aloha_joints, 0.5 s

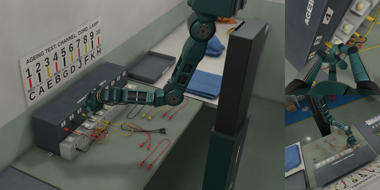R joints -33 10 86 133 40 51, 550 198 946, 47 2 -88, -88 -3 -47, 14, tips 0 29 105, 7 4 149, -8 4 149. Torso joints 823. Base. Camera -429 1339 2009, 42 -73 -53, -86 -52 3
[-0.568, 0.167, 1.496, 2.329, 0.703, 0.896, 0.09, 0.000, 0.029, 0.105, 0.007, 0.004, 0.149, -0.008, 0.004, 0.149, 0.823, 0.000, 0.000, 0.000]

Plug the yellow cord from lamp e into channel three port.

[-0.543, 0.228, 1.404, 2.369, 0.695, 0.875, 0.00, 0.000, 0.029, 0.105, -0.004, -0.002, 0.141, 0.000, 0.001, 0.144, 0.823, 0.000, 0.000, 0.000]
